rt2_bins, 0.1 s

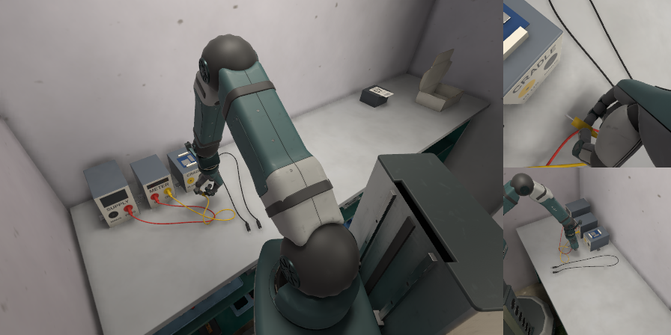R 328 -440 56, 54 24 -80, -70 -40 -59, 0, tips 18 36 105, 19 55 108, 6 45 62. Base. Camera 189 206 758, -4 -75 -66, -100 5 1

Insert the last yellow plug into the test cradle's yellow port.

0 128 128 127 128 129 126 255 128 128 128 128 128 128 128 128 128 128 128 128
